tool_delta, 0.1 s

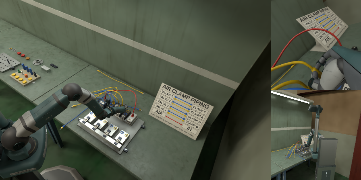R -10 1055 910, 15 41 90, 98 5 -18, 0, tips 18 37 105, 19 57 108, 6 46 62. Base. Camera 1156, 6 70 72, 100 -9 0

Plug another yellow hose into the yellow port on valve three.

R507500497500500500501t501511495i502488493m500500499 B500500500
